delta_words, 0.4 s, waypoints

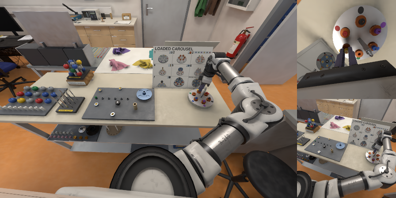R 372 484 521, 0 100 0, -39 0 -92, 13. Base. Camera 545, 0 75 66, 100 0 0

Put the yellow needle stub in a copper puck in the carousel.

R down 9 tipaway 0 close 13 B500500500
